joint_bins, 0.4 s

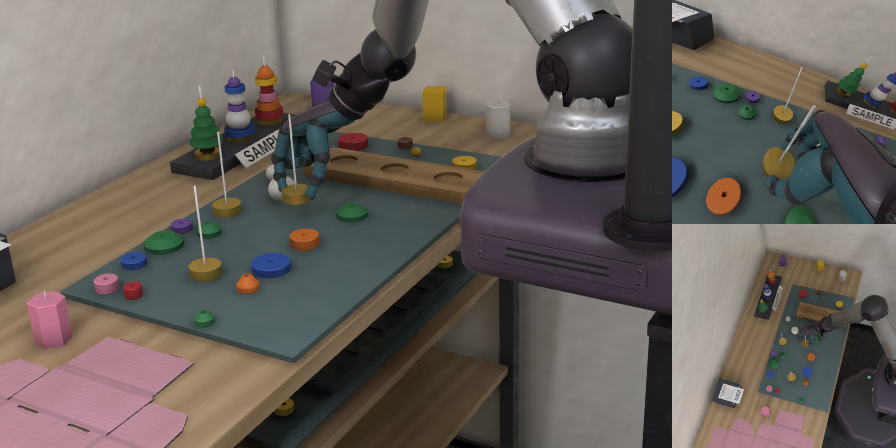R joints 26 43 2 112 105 28 -112, 532 -90 911, 4 34 -94, 100 -10 0, 23, tips 15 20 124, 15 73 125, 6 44 66, -10 41 58, -22 41 53. Torso joints 748. Base. Camera -330 1080 1504, 51 -75 -41, -84 -54 -7

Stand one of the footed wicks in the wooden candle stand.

157 124 110 129 87 157 137 23 128 128 128 128 128 128 128 129 127 128 129 127 128 128 127 128 128 128 128
